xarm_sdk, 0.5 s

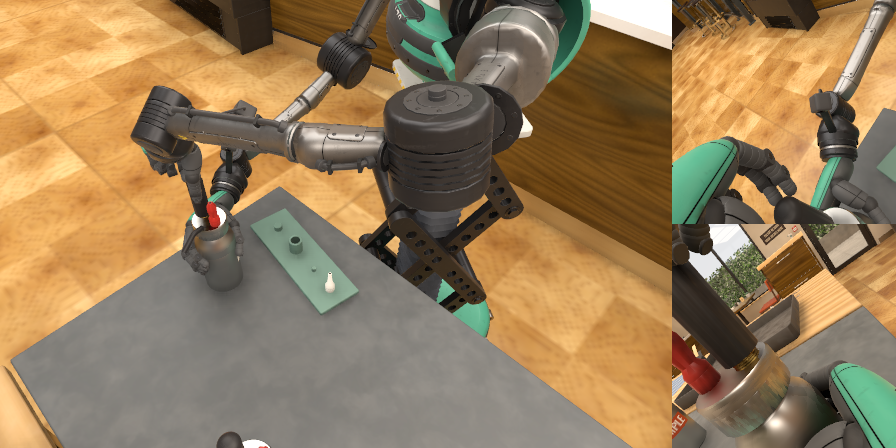R 459 201 92, -29 92 -26, 95 30 1, 48, tips 16 13 123, 21 76 125, 5 78 124, -12 82 121, -26 86 108. L 476 172 247, 0 2 -100, -20 98 1, 39, tips 15 -20 124, 24 -74 126, 6 -74 125, -10 -40 66, -21 -39 59. Base. Camera 355 781 794, -12 -66 -74, -98 18 1
right.set_servo_cartesian([458.9, 201.2, 91.6, 178.2, -74.8, 109.1])
right.set_gripper_position(428)
right.move_thumb(15.5, 13.4, 123.2)
right.move_index(21.2, 75.8, 124.7)
right.move_middle(4.6, 77.6, 124.4)
right.move_ring(-11.9, 82.0, 121.5)
right.move_little(-26.4, 86.3, 108.2)
left.set_servo_cartesian([475.7, 172.2, 247.1, 179.1, 0.1, -168.6])
left.set_gripper_position(345)
left.move_thumb(15.0, -19.8, 124.4)
left.move_index(24.2, -73.9, 125.5)
left.move_middle(6.4, -73.5, 125.1)
left.move_ring(-9.7, -40.2, 66.1)
left.move_little(-21.5, -38.8, 59.3)
base.move(0.0, 0.0, 0.0)

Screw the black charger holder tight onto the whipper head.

right.set_servo_cartesian([459.4, 200.8, 90.1, 179.5, -74.6, 107.9])
right.set_gripper_position(298)
right.move_thumb(17.0, 54.4, 113.2)
right.move_index(20.3, 53.6, 120.3)
right.move_middle(4.6, 63.5, 119.8)
right.move_ring(-12.2, 74.9, 120.4)
right.move_little(-26.0, 84.0, 108.6)
left.set_servo_cartesian([474.4, 170.7, 248.4, 180.2, 0.0, -123.0])
left.move_thumb(15.0, -19.3, 124.4)
left.move_index(24.2, -74.3, 125.6)
left.move_middle(6.4, -73.4, 125.5)
left.move_ring(-9.7, -40.2, 66.3)
left.move_little(-20.9, -39.5, 58.5)
base.move(0.0, 0.1, 0.0)
